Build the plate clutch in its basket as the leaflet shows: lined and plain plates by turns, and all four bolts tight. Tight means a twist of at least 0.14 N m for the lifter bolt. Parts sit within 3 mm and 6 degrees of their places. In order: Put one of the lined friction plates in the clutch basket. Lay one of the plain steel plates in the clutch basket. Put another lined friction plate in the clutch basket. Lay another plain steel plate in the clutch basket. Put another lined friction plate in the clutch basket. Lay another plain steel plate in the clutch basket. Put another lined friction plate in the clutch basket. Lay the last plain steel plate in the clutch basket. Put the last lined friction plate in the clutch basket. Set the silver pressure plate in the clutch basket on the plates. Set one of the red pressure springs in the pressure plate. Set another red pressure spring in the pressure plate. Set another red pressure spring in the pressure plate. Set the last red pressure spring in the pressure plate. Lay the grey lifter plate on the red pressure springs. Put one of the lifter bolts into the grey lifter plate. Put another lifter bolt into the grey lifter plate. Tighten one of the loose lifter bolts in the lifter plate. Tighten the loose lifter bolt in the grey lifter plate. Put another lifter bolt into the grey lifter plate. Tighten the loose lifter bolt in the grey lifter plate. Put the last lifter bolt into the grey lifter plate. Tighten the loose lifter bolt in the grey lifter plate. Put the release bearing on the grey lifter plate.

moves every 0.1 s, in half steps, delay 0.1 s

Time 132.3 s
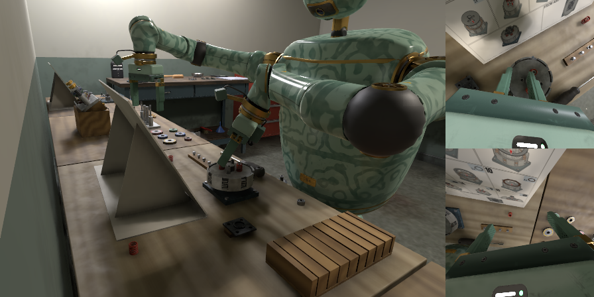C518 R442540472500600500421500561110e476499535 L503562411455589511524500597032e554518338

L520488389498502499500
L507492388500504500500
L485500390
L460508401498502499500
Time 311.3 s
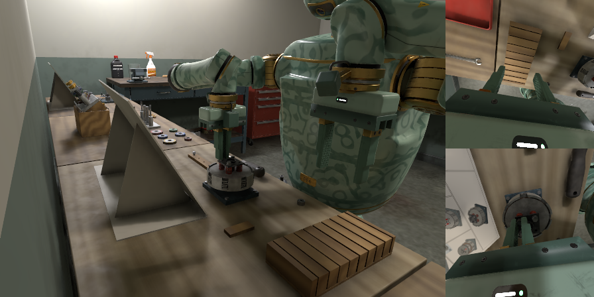C518 R501562423501600499582500558009e467518486 L548544355500600500448500586060e609499318

R498500503502456501500
R500500500499430502500
R502500501499404502500
R502498501499388502500
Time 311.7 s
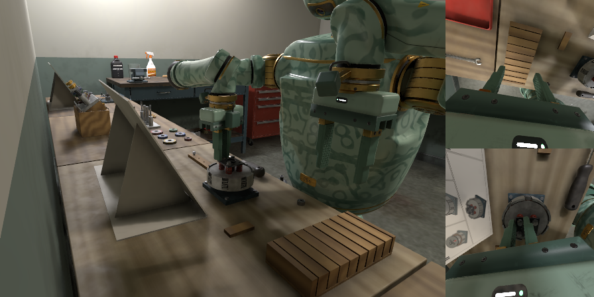C518 R501562423500600500561500579017e467515486 L548544355500600500448500585060e609499318

R502498501499380502500
R500498500499378502500
R500498500500378500500
R500498500500378500500
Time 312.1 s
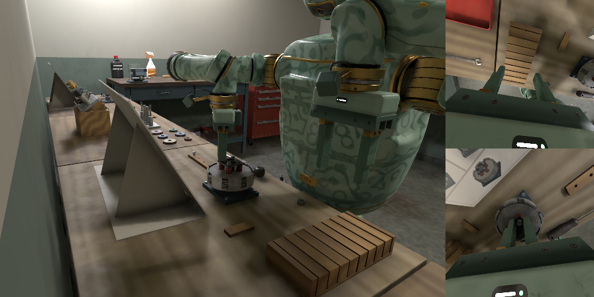C518 R501562423500600500481500598017e467508487 L548544355500600500448500585060e609499318

R502498501499376502500
R502498501499376502500
R502498501499376502500
R500500500500378500500
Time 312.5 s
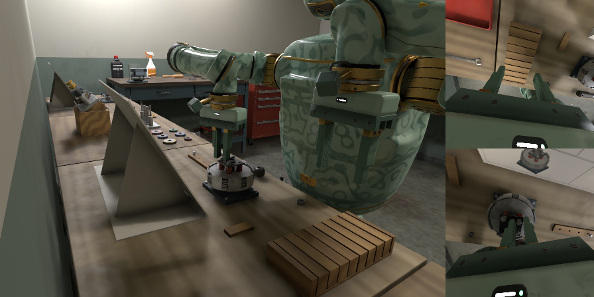C518 R501562423500600500412499547017e467502486 L548544355500600500448500586060e609499318

R500500500500378500500
R500498500497378501500
R502498501497378501500
R502498501499376502500
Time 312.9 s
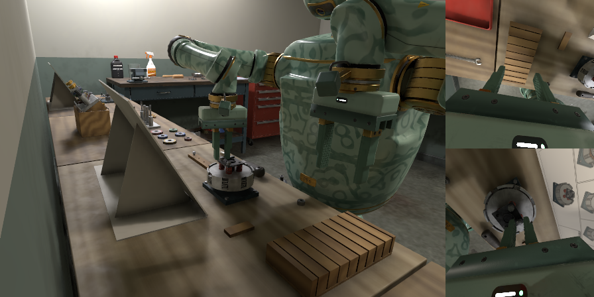C518 R501562423500600500408500462017e468497486 L548544355500600500448500585060e609499318

R502500501499378502500
R500498500499378502500
R500498500499378502500
R502498501501376503500
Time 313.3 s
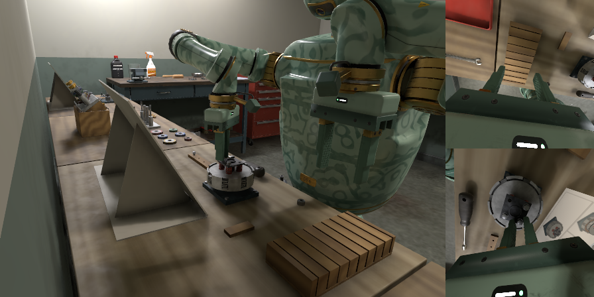C518 R501562423500600499472499404017e469493486 L548544355500600500448500585060e609499318

R502500501501376503500
R502498501500378500500
R500498500500378500500
R500498500499386502500
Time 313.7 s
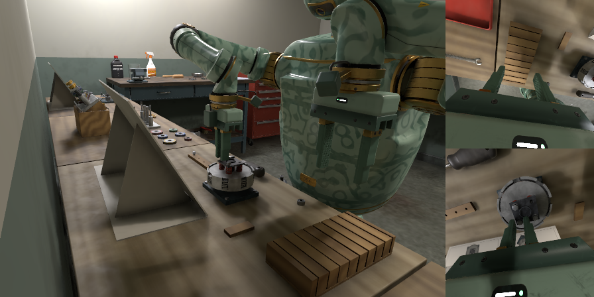C518 R501562423500600500557500418017e470489486 L548544355500600500448500585060e609499318

R500500500499426502500
hold
hold
hold
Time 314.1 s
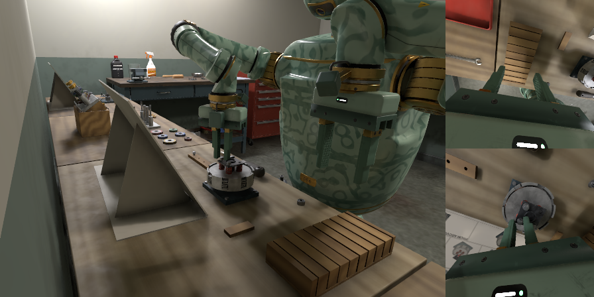C518 R501562423500600499591500459017e471487486 L548544355500600500448500585060e609499318

R502498501500506500483
R502498501500516500500
R499500502502542501500
R499500502501568498500
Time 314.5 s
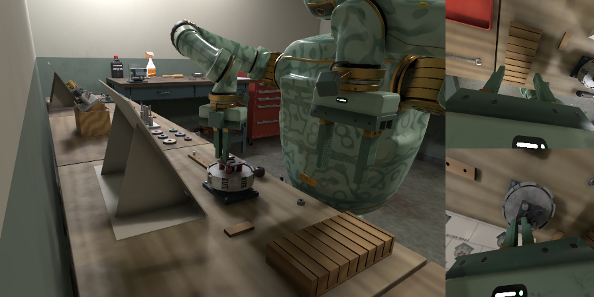C518 R501562423500600500589500455009e471487486 L548544355500600500448500585060e609499318

R499500502501594498500
R499500502501612498500
R499500502501622498500
R499500502501624498500
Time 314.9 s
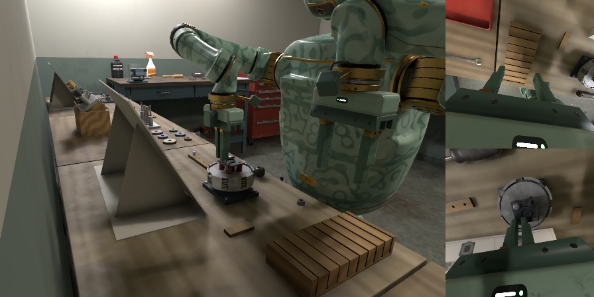C518 R501562423500600500546500411009e470490486 L548544355500600500448500585060e609499318

R499500502501622498500
R499500502500624500500
R499500502500624500500
R499500502501622498500
